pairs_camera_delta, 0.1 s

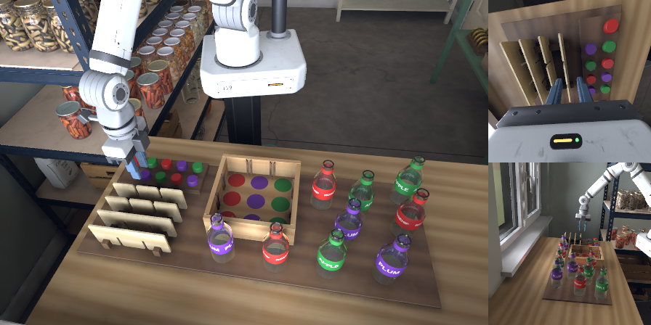R -251 14 775, 6 68 73, 22 -72 66, 29. Camera 702, -5 -68 -73

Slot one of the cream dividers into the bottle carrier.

position x=+6 y=+20 z=+8 rotation rx=-0.4 ry=-1.6 rz=-1.2
